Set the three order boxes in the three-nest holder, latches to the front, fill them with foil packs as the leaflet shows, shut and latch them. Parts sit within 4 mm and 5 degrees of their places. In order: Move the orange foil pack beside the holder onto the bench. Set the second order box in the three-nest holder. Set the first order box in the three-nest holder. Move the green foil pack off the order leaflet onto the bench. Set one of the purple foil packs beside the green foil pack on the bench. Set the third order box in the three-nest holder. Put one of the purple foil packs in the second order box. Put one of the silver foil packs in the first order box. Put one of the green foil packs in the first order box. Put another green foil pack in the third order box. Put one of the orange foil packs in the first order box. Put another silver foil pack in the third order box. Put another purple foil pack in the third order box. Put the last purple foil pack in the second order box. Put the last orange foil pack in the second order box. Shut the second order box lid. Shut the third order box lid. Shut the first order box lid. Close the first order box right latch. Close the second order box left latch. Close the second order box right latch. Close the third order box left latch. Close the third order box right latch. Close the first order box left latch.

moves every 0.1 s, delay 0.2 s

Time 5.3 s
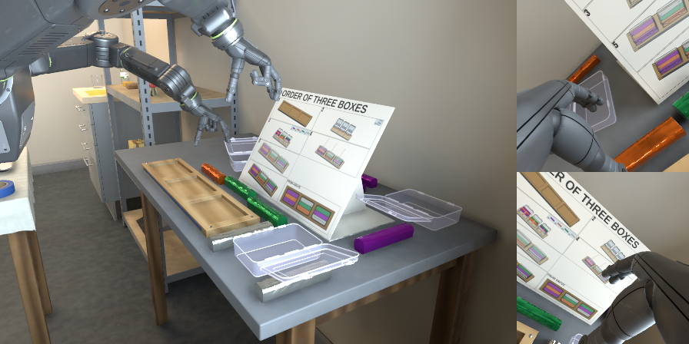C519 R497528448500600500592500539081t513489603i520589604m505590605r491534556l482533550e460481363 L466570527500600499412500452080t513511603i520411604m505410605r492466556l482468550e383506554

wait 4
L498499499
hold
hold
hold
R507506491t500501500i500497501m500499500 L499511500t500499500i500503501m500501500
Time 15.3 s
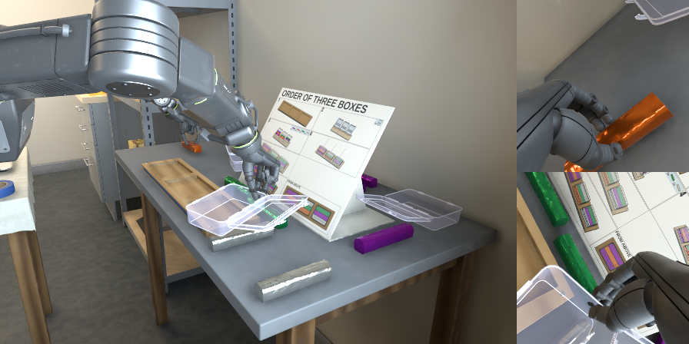C519 R498578444500599487559510580000t513533604i520542605m506542605r492533551l483533546e466503363 L437590604504600495414501448022t513479604i520444606m505444605r491464547l482465543e356517560

R437499556500478502500r500501498l500501499e508500548
R437499555500478502500e505499554
R437500555500479502500e503502555
R437501555500479502500e499501560
R437501555500479502500
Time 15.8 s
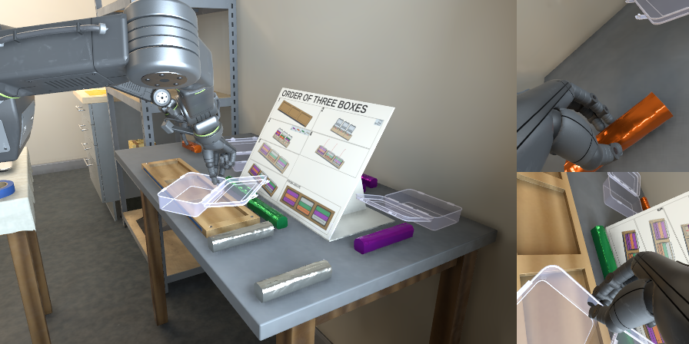C519 R473578467502599486532512594000t513533604i520542605m506542605r492534548l482534544e470502381 L437590605504600495414501448022t513479604i520444606m505444605r491464547l482465543e356517560

R437502555500478502500
R438503555500477501500
R438504555500477501500e483510563
R438505554500476501500e478511563
R439506554500475501500e474521562
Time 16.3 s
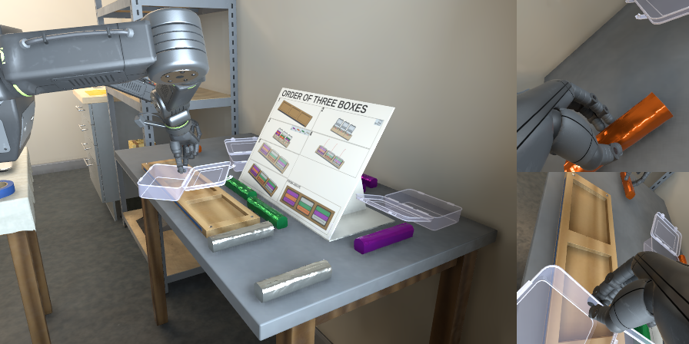C519 R449579489504599486503514599000t513533604i520542605m506542605r492534548l482534544e468504405 L437590605504600495414501448022t513479604i520444606m505444605r491464547l482465543e356517560

R441508552500474501500e473537554 Le502502500
R450507543500478501500e475544543
R462506532500482501500e478541532
R477503519501489501500e486529517
Re492516509
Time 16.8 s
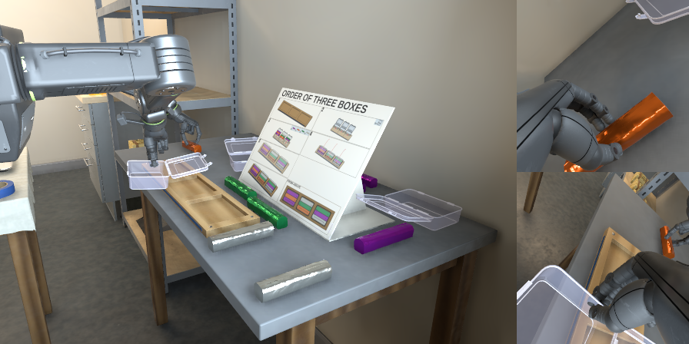C519 R425582510507599487469515594000t513533604i520542605m506542605r492534548l482534544e458513429 L437591605504600495414501448022t513479604i520444606m505444605r491464547l482465543e356517560

hold
hold
hold
hold
hold
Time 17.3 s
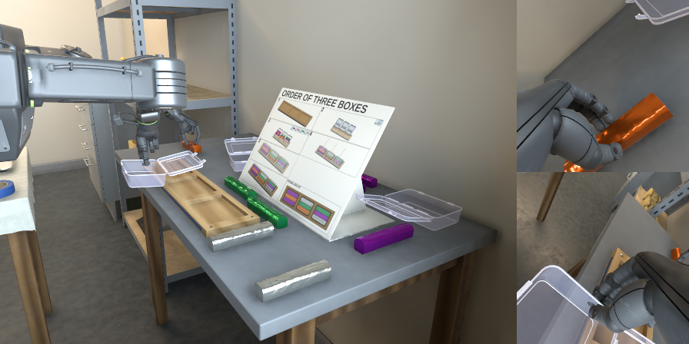C519 R419583516508599488460514591000t513533604i520542605m506542605r492534548l482534544e455520433 L437590605504600495414501448022t513479604i520444606m505444605r491464547l482465543e356517560

R500500498
R501500497i496487494m498486491r500501499l500501499
hold
hold
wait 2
L499499498t500493499i499505499m500503499
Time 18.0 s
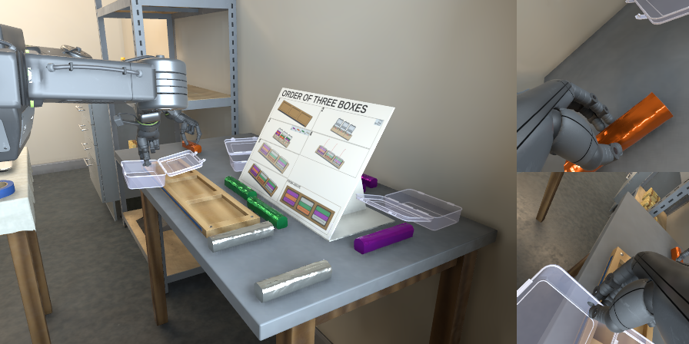C519 R420583515508599488460514591000t512533604i520542605m504542605r492535547l482535543e455520432 L437590605504600495414501448022t513479604i520444606m505444605r491464547l482465543e356517560

Lt501500500i500501500m500501500
Lt500501500i500499500m500499500
Lt500501500i500498500m500498500
L500496498t500501500i500497500m500497500
L500492498t500502500i500497500m500497500
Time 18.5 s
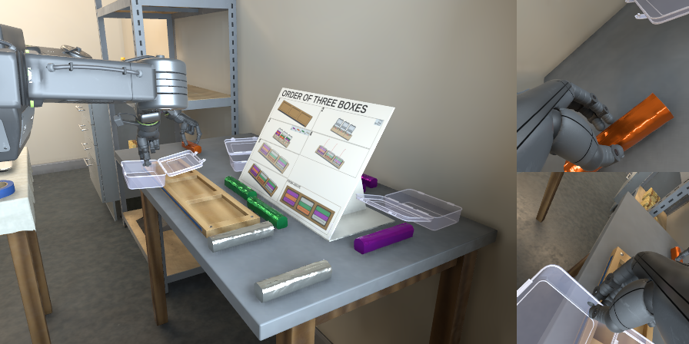C519 R420583515508599488460514591000t512533604i520542605m504542605r492535547l482535543e455520432 L437591605504600495414501448026t513481605i520443606m506443605r491464547l482465543e356517560

L500485498t500506500i500492500m500494500r500502502l500500502
L499479499t500505500r500501503l500501503
L499477498i500496500m500496500r500502505l500501505
L499478498t499501500i500499499r500500504
L499484498r500500502
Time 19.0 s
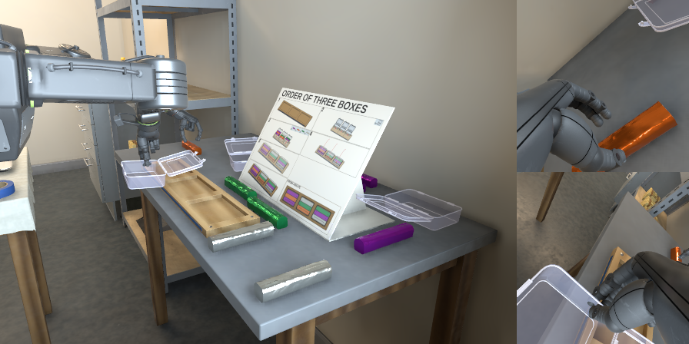C519 R420583515508599488460514591000t512533604i520542605m504542605r492535547l482535543e455520432 L437586605504600495414501448038t513486605i520435606m506436605r491465549l482466545e355516560

Lr500500502l500500501
Ll501500501
Lr500500502
hold
Lr500500501l500500501
Ri496486493m499487492r500501500 B503502502
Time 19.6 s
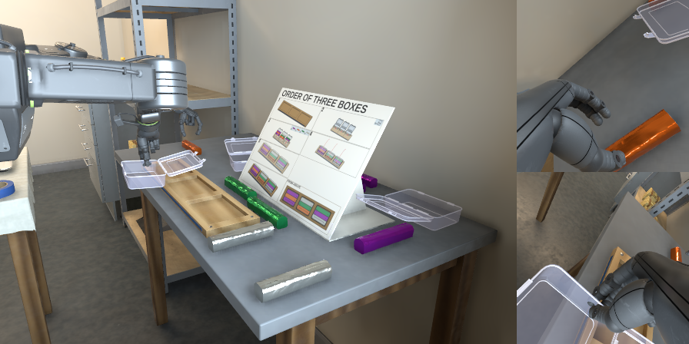C519 R420583515508599488460514591000t512533604i520542605m504542605r492535547l482535543e455520432 L437582605504600495414501448039t512487605i520435605m506435605r491466554l482466549e353514561

Lr500501501l500501501 B512509507
B525519513
L501502502499500500500 B536528519
R501502504499500500500 L502504504 B543533524
B546535526
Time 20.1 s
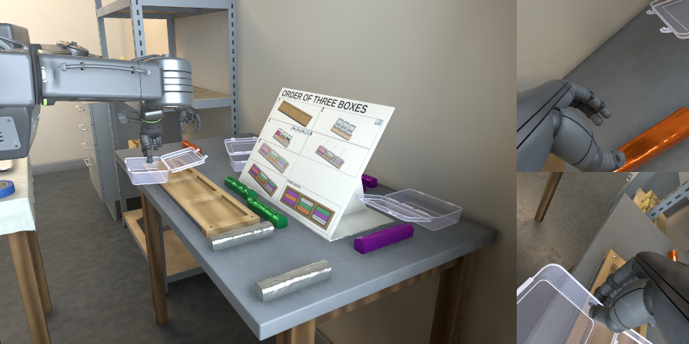C519 R421583523508599489458514590000t512533604i519542605m506542605r492536547l482535543e458521440 L436581613505600496416502446039t512487605i520435605m506435605r491466556l482467550e354514566

B544534524
B537529520
R499497495 B527520515
B514510508
hold
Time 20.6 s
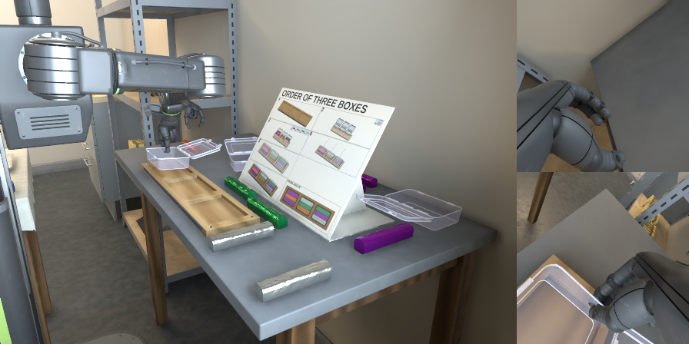C519 R426584554509599488451515586000t512533604i518542605m506542605r492536547l482535543e469520472 L434582645505600495420501439039t512487605i520435605m506435605r491467556l482467550e355514589

hold
hold
hold
hold
hold
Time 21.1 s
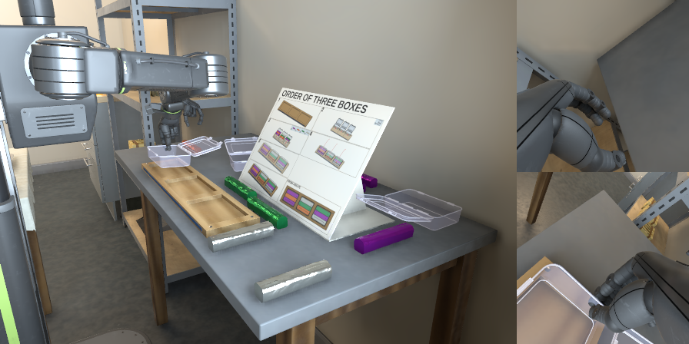C519 R426583555509599489450514585000t512533604i518542605m506542605r492536547l482535543e471520477 L433581646505600495421501439039t512487605i520435605m506435605r491467556l482467550e355514593

hold
hold
hold
hold
R499503499499501497500
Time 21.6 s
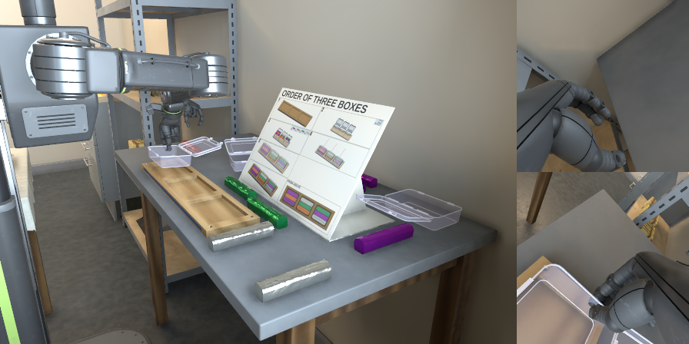C519 R427583555509599489450514585000t512533604i518542605m506542605r492536547l482535543e471520478 L433582646505600495421501439039t512487605i520435605m506435605r491467556l482467550e355514593

R499506499498501494500e494505505
R499511499e492510507
R499514499e494516503
R499514499e496518500
R499512500501500499500e496518500
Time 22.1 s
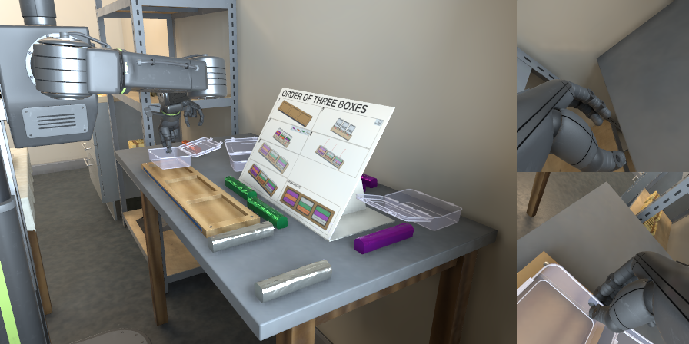C519 R427585556513598487452518586000t512533604i518542605m506542605r492536547l482535543e470521479 L433582647505600495421501439039t512487605i520435605m506435605r491467556l482467550e355514593

R499508501502500498500t503527485m498486491e497517498
R498505500504500497500e498514498
R498503498507500498500e503517491
R499503496510500500500t503527486m499487492e506523485
R500502495512499503500e508529479
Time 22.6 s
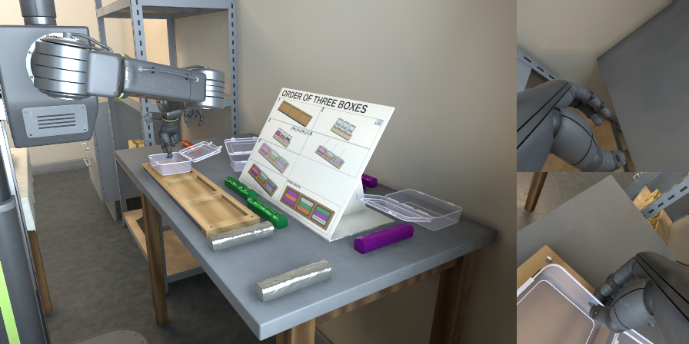C519 R426590556516598489452517586000t512533604i518542605m505542605r492536547l482535543e469528478 L433582647505600495421501439039t512487605i520435605m506435605r491467556l482467550e355514593

R501501495512499504500e507531477
R501500496509499504500e504525483
Re502514491
hold
hold
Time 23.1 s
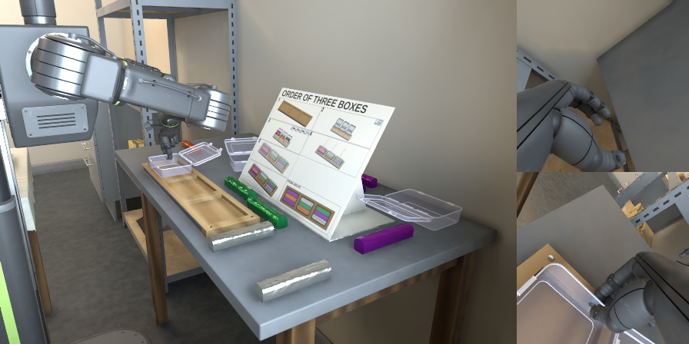C519 R426590556512599503451503587000t512533604i518542605m505542605r492536547l482535543e472538471 L434582646505600495421501439039t512487605i520435605m506435605r491467556l482467550e355514593

hold
hold
R500500498t502514494i499493497m499493496 L509495489500501500500t500499500m500501500
R501499497t500499500i500499500m500499500e498506498 L519491478501503500500t501491499i499504500m500505499r500500499l501500499
Ri500501500m500501500 L534487463501505501500t500497500i500502500m500503500r500499500l501500500
Rt500499500i500501500m500501500 L544484452501507501500t500493499i500503500m500504499
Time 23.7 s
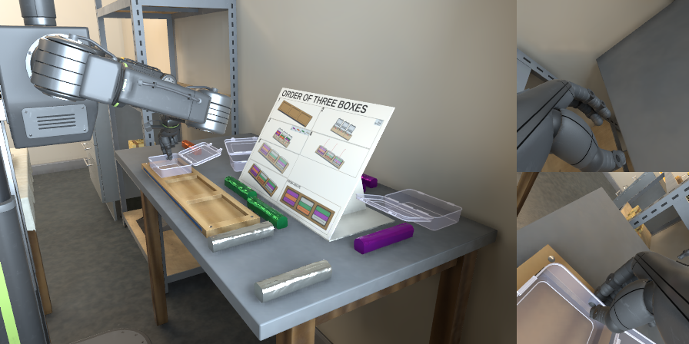C519 R426590556511599504451502587000t512533604i519543605m504543605r492536547l482535543e472539470 L435581645505600495421501439038t512486605i520435605m506435605r491467556l482467550e355514593

R500497498t500499500i500502500m500502500 L551484445501508501500t501484496i499509499m499508498r500500498l500500498
R500492498t500498500i500503500m500502500 L554485442501508501500t500502500i500501500m499500500r500501500l500499500e530492500
R500481498500501500500t500492500i500511499m501511499r500500502l500500502 L555488441501508501500t500506501m500497501r500500501l500500501e536492499
R504470494500504500500t501486500i500516499m501515499r500499503l500499502 L555490440501508500500r500500501l500500501e540490497
R517466482500516501500t501483501i500518500m500516500r500498506l501498505 L555493440501508500500
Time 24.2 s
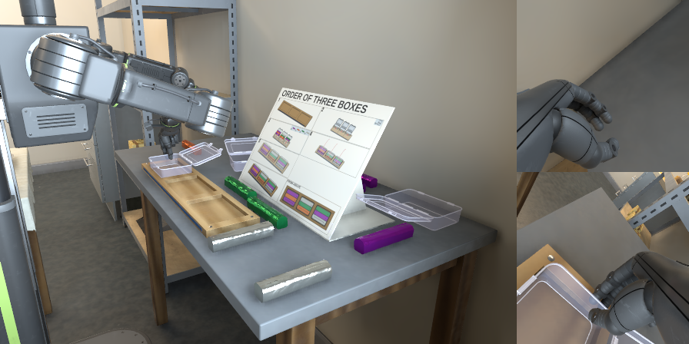C519 R427589555512599504451502587004t511530604i519546606m505546605r492536547l482535543e472540469 L453576627503600496415501447022t513476603i520441605m505441604r492467555l482467549e362511593

R532468468500528502500t501481500i501518500m500518500l500499503 L555495440501509500500
R546474454500538503500t500487500i501513500m500513500r500500503 L556496440501509501500
R555480446500542503500t500493500r500500502l500500501e528495446 L556498439501508501500
R560487441500543503500m500503500e530481442 L555500440501508501500
R561491440500542503500r500500502l501500503e530465441 L555502440501508500500
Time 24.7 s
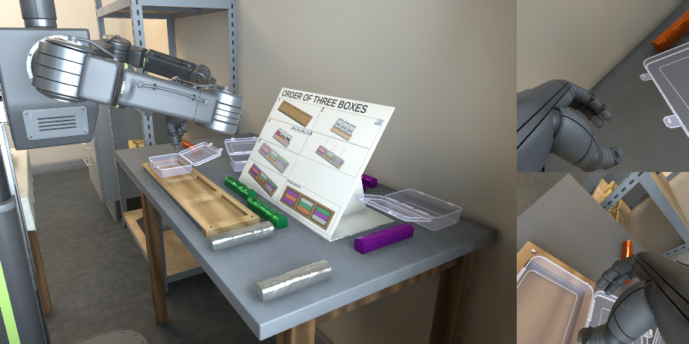C519 R437578545510599501478501598052t512507604i520571605m505571605r492534553l482533547e479537462 L475574604502600497410500457032t513483604i520438605m505438605r492466555l482467550e379508591

R561495439500541503500l500500501e526460442 L555505440501509500500
R562497439500541503500l500500502e521459441 L555506441501509500500
R562499438501541503500e514462442 L554509442502509500500
R562501438501542503500e509465443 L551511444502509500500
R561504439502543503500e504466448 L542511453502508499500
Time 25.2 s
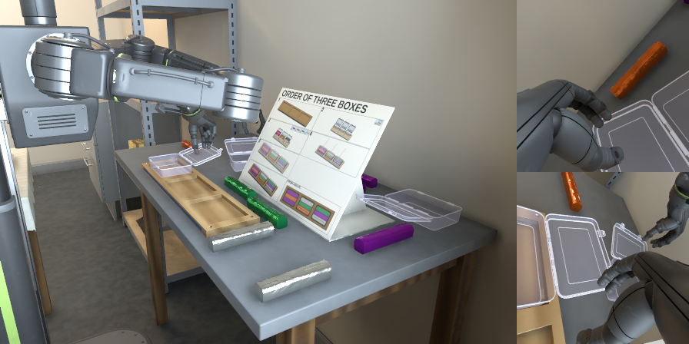C519 R461575522505600498534500594055t512506605i520573605m505572605r492534555l482533550e490527438 L498576581500600498405499468032t513483604i520438605m505438605r492466555l482467550e401508583

R558507441502544502500e501465457 L531509464501506499500
R549507450502539501500e498469470 L518505479
R537507462501532501500e498476482 L508503490
R523505477500521501500e499486490
R511502488e499494498
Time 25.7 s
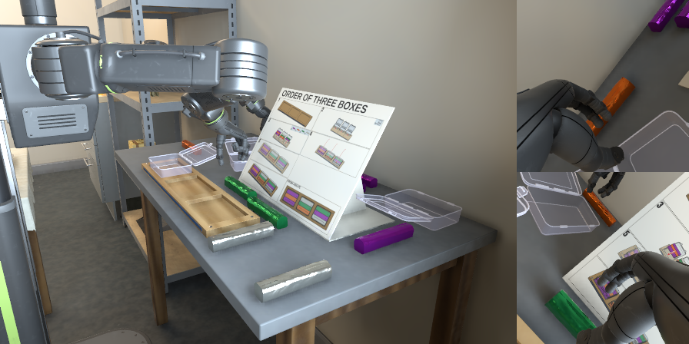C519 R484577500500600500579500561055t512506605i520573605m505572605r492534555l482533550e492513418 L512580565499600500403499476032t513483604i520438605m505438605r492466555l482467550e417513571

Re500498499
hold
hold
hold
hold
hold
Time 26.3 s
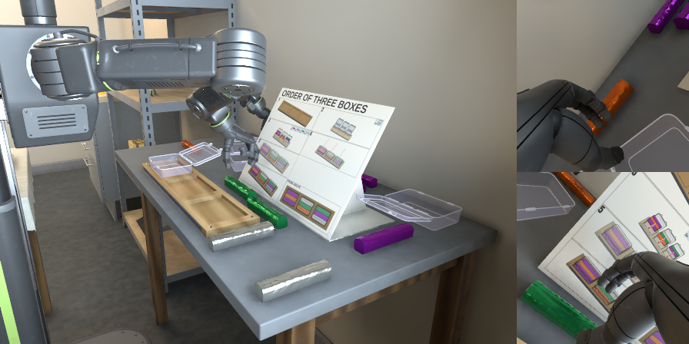C519 R488578495499600500587501550055t512506605i520573605m505572605r492534555l482533550e492509415 L513580565500600500403500476032t513483604i520438605m505438605r492466555l482467550e418513570

R499500501 L498499501
hold
R498500501 L498499501
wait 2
R499499500
hold
L498508500t500495500i500504500m500505500
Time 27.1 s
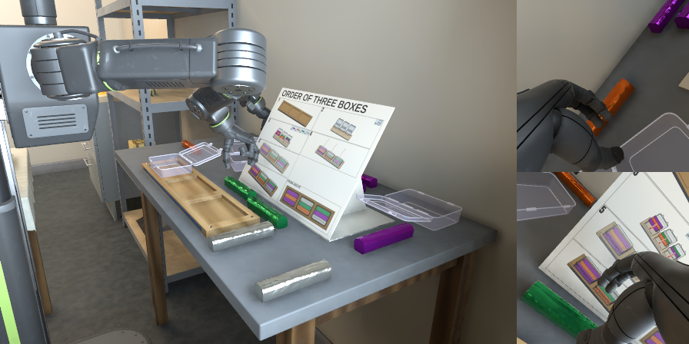C519 R488578496500600500587501550055t512506605i520573605m505572605r492534555l482533550e492510416 L512580565500600500403500476032t513483604i520438605m505438605r492466555l482467550e418513570

L497524499
L497536499t500495500i500504500m500505500
L497540499t500496500i500504500m500505500
L498531500t500496500i500504500m500505500
L498518499t500496500i500504500m500505500
Lt500496500i500504500m500505500
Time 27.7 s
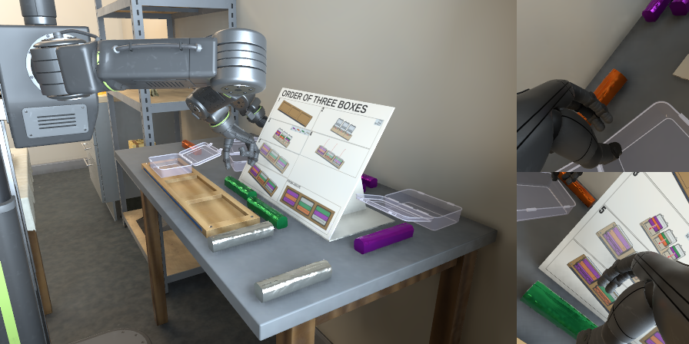C519 R488578496500600500587501550055t512506605i520573605m505572605r492534555l482533550e492510416 L512589565500600500403500477021t513477604i520443605m505444605r492466555l482467550e419519569

Lt500496500i500504500m500505500
Lt500496500i500504500m500505500
Lt500496500i500504500m500505500
Lt499496500i500504500m500505500
Lt499496500i500505500m500505500
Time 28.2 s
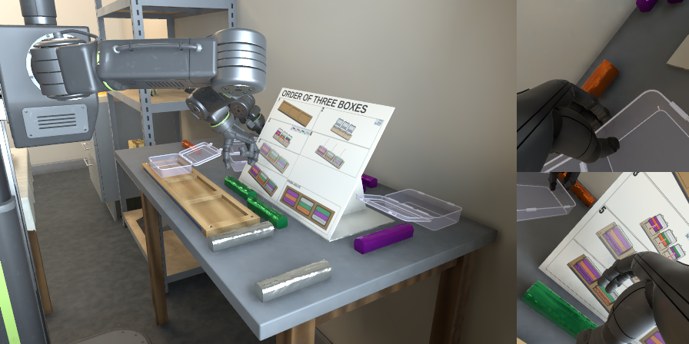C519 R488578496500600500587501550055t512506605i520573605m505572605r492534555l482533550e492510416 L512593565500600500403500476008t513471604i520449605m505452605r492466555l482467550e419522568

L499497500502500503500t500495500i500505500m500502500
L500492499504500507500t500500499i500505500m500501499
L500485499506500509500t501493497i499502499m499505497
L500477498505501508500t502481492i498507496m499511494r500500498l500500498
L499473499504500506500t504471486i497511494m498515492l501500498
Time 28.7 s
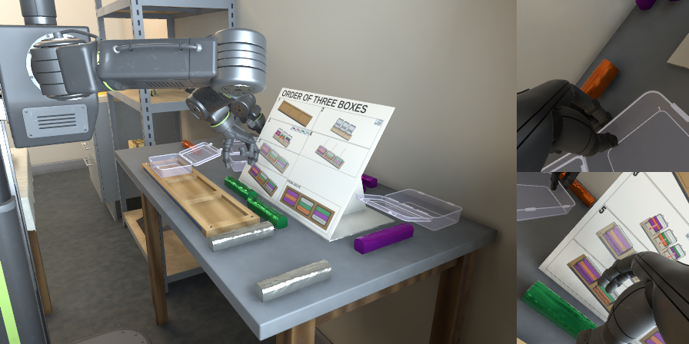C519 R488578496500600500587501550055t512506605i520573605m505572605r492534555l482533550e492510416 L512593565497600501403498476000t513468605i520455606m506455606r492466555l482467550e420521567

L499472499t504470484i497512494m498515491r500500497l501500498e502484498
L499477499l501500498e502485498
Lr500500498
Lr500500498l500500498
Lr500500498l500500498
